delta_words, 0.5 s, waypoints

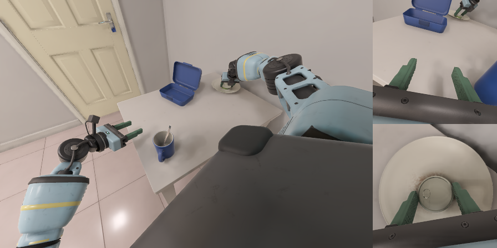R 281 453 786, 4 84 54, 100 0 -7, 62. L -226 405 352, 56 32 76, 81 0 -59, 65. Camera 479, 0 74 68, 100 0 0

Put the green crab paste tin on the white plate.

R left 1 up 39 near 11 tipaway 0 open 16 L right 0
